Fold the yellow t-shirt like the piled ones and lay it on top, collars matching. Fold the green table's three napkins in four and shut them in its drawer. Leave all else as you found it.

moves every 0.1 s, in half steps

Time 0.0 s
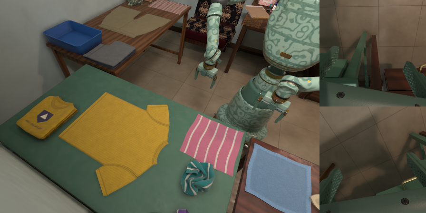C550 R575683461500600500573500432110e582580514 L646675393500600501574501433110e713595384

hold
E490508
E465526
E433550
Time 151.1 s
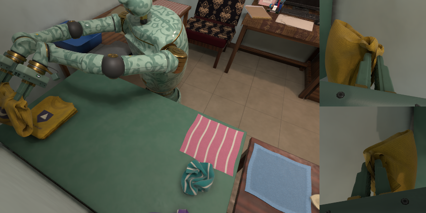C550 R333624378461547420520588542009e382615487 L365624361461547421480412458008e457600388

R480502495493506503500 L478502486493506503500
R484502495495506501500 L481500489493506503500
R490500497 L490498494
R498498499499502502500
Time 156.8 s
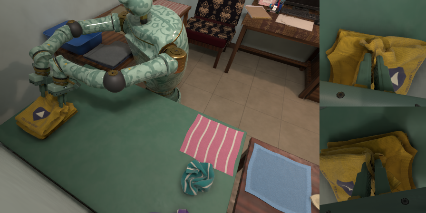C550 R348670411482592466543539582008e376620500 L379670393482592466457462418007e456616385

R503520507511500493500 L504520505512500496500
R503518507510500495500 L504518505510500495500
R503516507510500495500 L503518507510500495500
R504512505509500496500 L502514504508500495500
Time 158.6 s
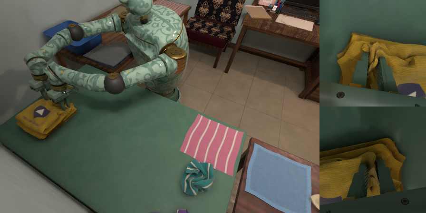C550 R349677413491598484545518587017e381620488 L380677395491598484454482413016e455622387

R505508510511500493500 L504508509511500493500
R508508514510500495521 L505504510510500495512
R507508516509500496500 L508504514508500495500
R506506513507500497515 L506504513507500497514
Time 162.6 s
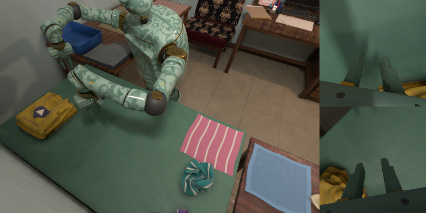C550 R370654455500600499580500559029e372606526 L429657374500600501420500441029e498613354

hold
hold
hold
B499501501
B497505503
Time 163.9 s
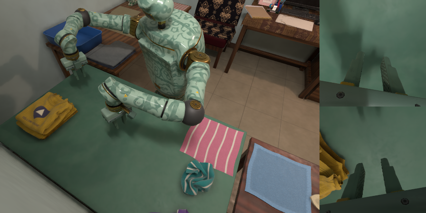C550 R398655432500600500574500567029e393606503 L464657357500600500426500433029e535613343

B473548530
B471551531
B470552532
B470554532
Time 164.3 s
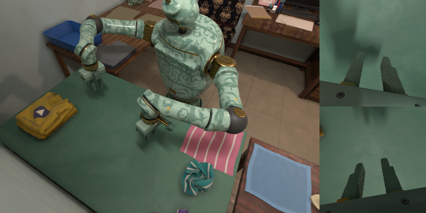C550 R427655412500600500568500573029e416606483 L499657344500600500432500427029e571613337

B470554533
L501500501 B470554533
B470553533
B471551531
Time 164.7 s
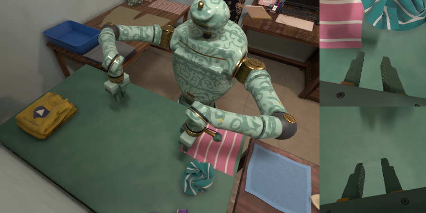C550 R459655394500600500561500580029e441606463 L538657333500600500439500421029e610613333

B472549530
B474546528
B477542526
B479539524
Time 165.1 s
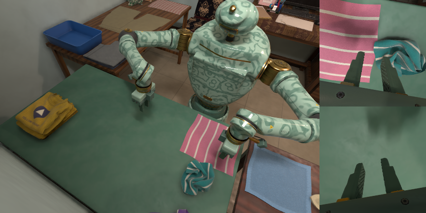C550 R489654381500600500554500584029e465606449 L573657327499600500446500416029e644613333

B481535521
B484530518
B487524515
B490519511
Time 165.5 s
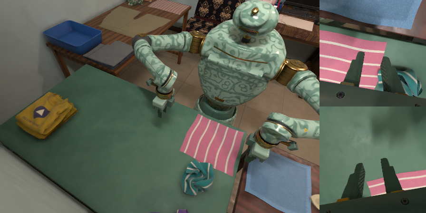C550 R509654374500600500549500587029e481606440 L595657324499600500451500413029e667613334

B493513508
B496507504
hold
hold
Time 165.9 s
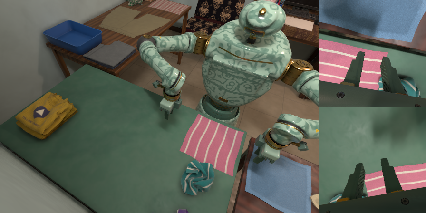C550 R514654372500600500548500588029e486606438 L602657324499600500452500412029e673613335

hold
hold
hold
hold
B499500500
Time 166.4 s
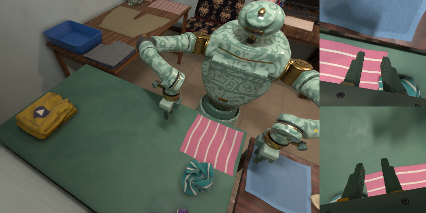C550 R514655372500600500548500588029e485606438 L601657324500600500452500412029e672613335

B491503500
B479509501
B469513501
B469513500
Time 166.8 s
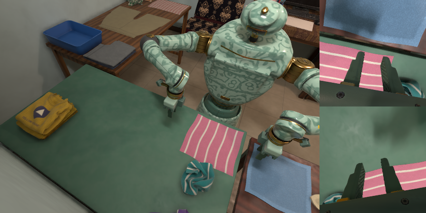C550 R520655377500600500548500588029e492606443 L608657329500600500452500412029e679613340

B480508500
hold
hold
hold
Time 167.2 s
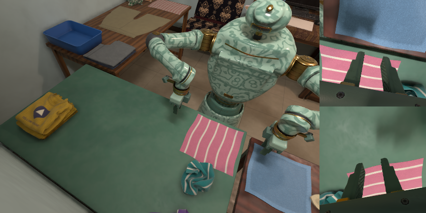C550 R524655380500600500548500588029e496606446 L612658333500600500452500412029e683614344

hold
hold
hold
hold
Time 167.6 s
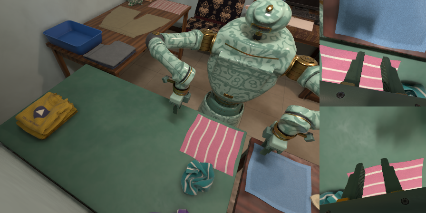C550 R524655380500600500548500588029e496606446 L612657333500600500452500412029e683613344

hold
R502500499 L498500501
R507506486 L486504497
R512514471 L473512492500500500497
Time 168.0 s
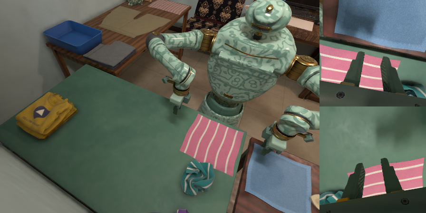C550 R525655379500600500547500588029e496606445 L611658332500600500452500412029e682614343

R517522457 L462518487
R520526451500500500497 L457524485
R521532448 L453528483
R521536445 L453532483
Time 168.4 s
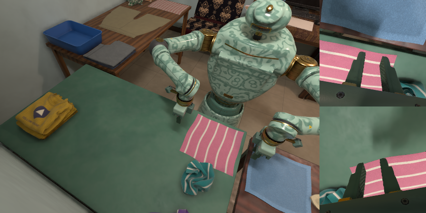C550 R528661369500600500548500588026e501609435 L602663329500600501452500412026e673617343

R521540445 L455536482
R521544445 L456538481
R518546447 L459540482
R516548451 L463542484
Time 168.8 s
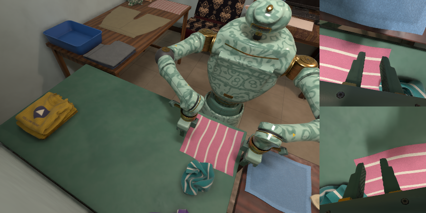C550 R533670357500600500547499588026e509614425 L592671325500600501452501412026e662622343

R515548457 L468544485497502499500
R515546461 L472544487497500499497
R511540469 L478538488498500501500
R508534476 L482532491
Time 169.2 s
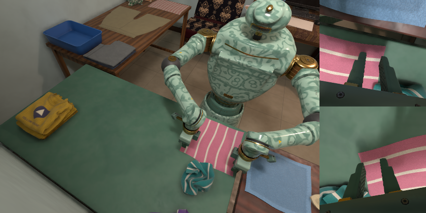C550 R535680349500600500548499588026e517620418 L586680322500600500452500412023e655628345

R506518487 L492518496
R502506496 L497506499
hold
hold
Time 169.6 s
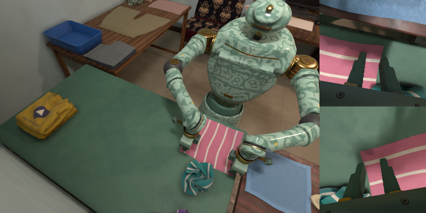C550 R536683347500600500548500588026e518622416 L585683321500600500452500412023e654629346

R500498500
hold
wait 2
R498514501 L501514502
R496530501 L501530502
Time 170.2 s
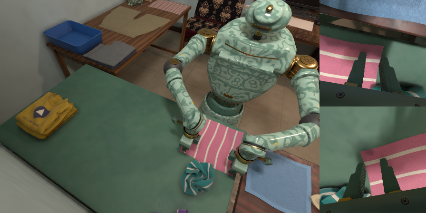C550 R536683347500600500548500588026e519622416 L585684321500600500452500412023e654630346

R497536499 L501536502
R500526500 L501528502
R501514502 L501516502
R499506503500500500492 L501506502500500500496
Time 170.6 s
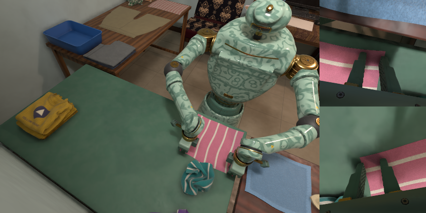C550 R535689347500600500548500588026e519625416 L585689321500600500452499412023e653633346

R501506502 L501506502
R501506504500500500496 L502506503500500500490
R502506506 L503506505
R502506506500500500495 L503506505500500500497
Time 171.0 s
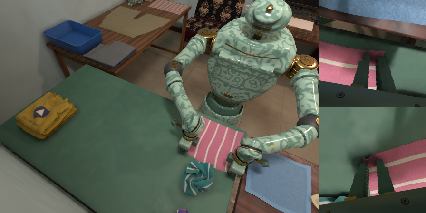C550 R535689347500600500548500588015e519625417 L585689322499600500452499412012e654633346

R504506507 L503506505
R504506507500500500495 L503506505502500499495
R503506508500500500495 L504506507502500499495
R503506508 L504506507
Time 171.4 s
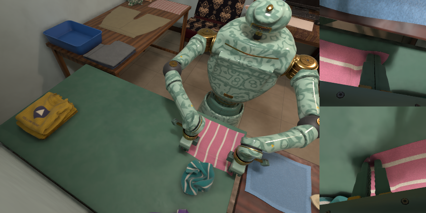C550 R536689348500600499548501588008e518625417 L586689323500600500452500412000e655633346

L504506507
hold
hold
hold
